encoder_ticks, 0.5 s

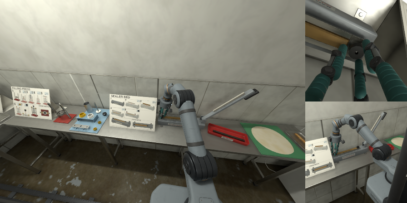R joints -3 -13 50 68 -11 67 -76, 678 179 91, 5 13 -99, -94 35 0, 34. Torso joints 729. Camera 25 180 775, 77 10 -63, 13 -99 0
2009,1902,2620,2821,1926,2811,1188,34,729

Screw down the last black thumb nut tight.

2017,1853,2689,2667,1796,2972,450,34,729
